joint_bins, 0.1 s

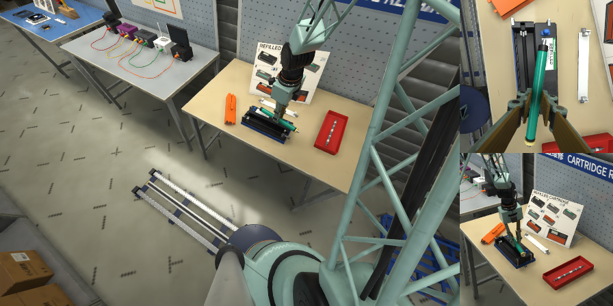R joints -30 38 116 -14 23 -36, 657 323 126, 11 -5 -99, 97 -19 12, 23. Torso joints 148. Camera 35 245 759, 41 25 -88, 53 -85 0

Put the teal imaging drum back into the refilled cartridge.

124 130 128 129 126 120 0 128
